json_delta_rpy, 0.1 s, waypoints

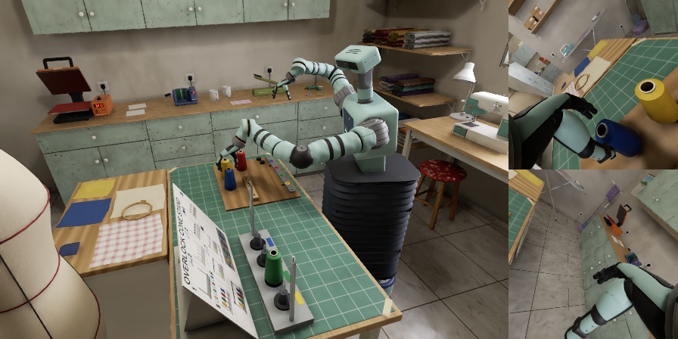R 400 -400 1141, 0 0 -100, 91 -42 0, 81, tips 13 -10 103, 18 89 104, 3 90 105. L 666 154 984, 0 0 -100, -95 -32 0, 58, tips 13 -4 105, 20 -74 106, 6 -75 106. Base. Camera 488 1316 1607, 5 -88 -48, -100 -3 -4

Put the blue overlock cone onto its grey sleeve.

{"right": {"position": {"x": 0.3, "y": 0.0, "z": 0.0}, "rotation": {"roll": 0.2, "pitch": 0.1, "yaw": 0.6}}, "left": {"position": {"x": -0.3, "y": 0.7, "z": -24.6}, "rotation": {"roll": -0.2, "pitch": -0.1, "yaw": -0.3}, "thumb": {"thumb_x": 0.0, "thumb_y": 0.3, "thumb_z": 0.0}, "index": {"index_x": 0.0, "index_y": -0.2, "index_z": 0.0}, "middle": {"middle_x": 0.0, "middle_y": -0.2, "middle_z": 0.0}}, "base": {"forward": 0.5, "left": 0.7, "turn_left": 0.0}}
